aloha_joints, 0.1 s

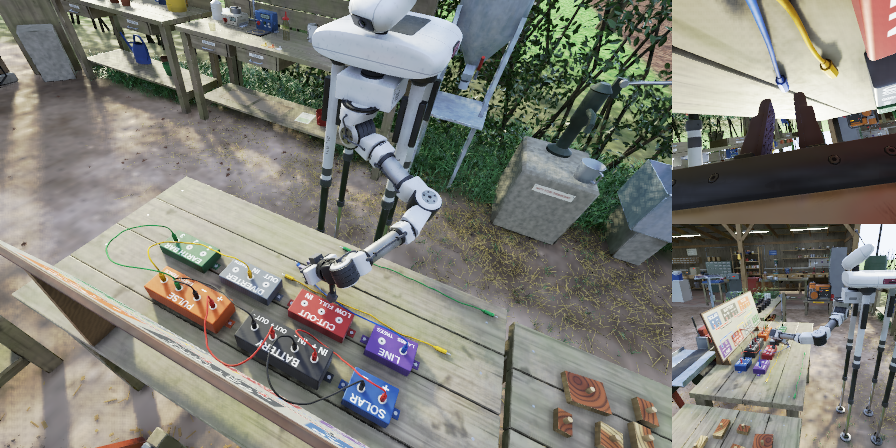R joints -68 77 96 93 -124 -86 -87, 669 36 45, -31 -67 -67, 91 -42 0, 22. Torso joints 662. Base. Camera 1208 311 854, -67 -24 -71, -42 90 9
[-1.192, 1.336, 1.675, 1.622, -2.169, -1.497, -1.524, 0.20, 0.662, 0.000, 0.000, 0.000]

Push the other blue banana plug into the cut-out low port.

[-1.191, 1.312, 1.721, 1.654, -2.141, -1.439, -1.529, 0.20, 0.662, 0.000, 0.000, 0.000]
